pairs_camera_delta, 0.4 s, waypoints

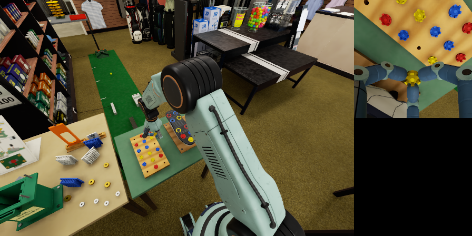R -127 99 784, 0 66 75, -66 -57 50, 19, tips 0 -18 131, 15 8 131, -15 8 131. Base. Camera 773, 0 -66 -76

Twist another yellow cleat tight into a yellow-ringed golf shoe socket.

position x=+85 y=-44 z=-28 rotation rx=-0.4 ry=-27.2 rz=-30.9 grip=-14 thumb thumb_x=+0 thumb_y=+6 thumb_z=-4 index index_x=-8 index_y=-4 index_z=-5 middle middle_x=+9 middle_y=-5 middle_z=-6 | base forward=+0 left=+0 turn_left=+0.0
